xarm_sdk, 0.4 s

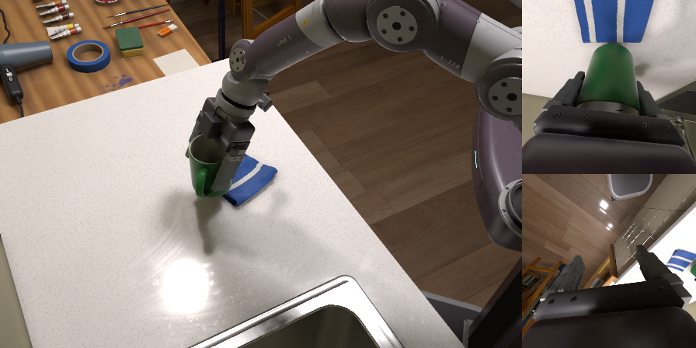R 327 -244 279, 0 0 -100, 0 100 0, 94. L 603 171 98, 26 33 -91, -78 63 0, 83. Camera 352 793 857, 15 -64 -76, -96 -29 5
right.set_servo_cartesian([326.7, -243.6, 279.0, -180.0, -0.2, -180.0])
right.set_gripper_position(850)
left.set_servo_cartesian([603.2, 170.9, 97.7, -180.0, 24.9, -128.9])
left.set_gripper_position(752)

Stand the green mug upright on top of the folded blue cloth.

right.set_servo_cartesian([326.6, -243.8, 278.9, -180.0, 0.0, -180.0])
left.set_servo_cartesian([574.8, 111.8, 88.9, -180.2, 24.9, -129.0])
left.set_gripper_position(662)
